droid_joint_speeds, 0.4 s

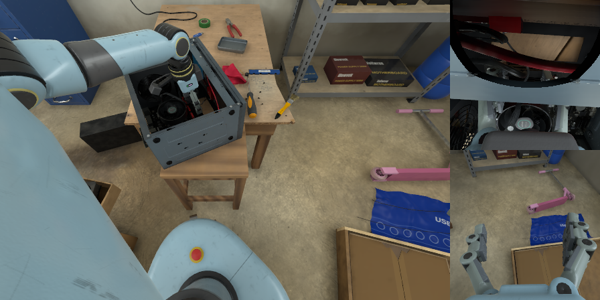R joints -3 12 95 36 -29 138, 526 -267 614, 83 21 -52, 36 -91 21, 104. L joints 2 29 79 32 -69 -25, 388 448 496, 13 -2 -99, -32 -95 -2, 50. Torso joints 323. Camera 127 47 980, 36 36 -86, 70 -71 0

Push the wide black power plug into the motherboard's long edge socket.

[0.00, 0.00, 0.00, 0.00, 0.00, 0.00, 0.00, 0.01, -0.01, -0.03, 0.00, 0.01, -0.01, 0.57, 0.000]
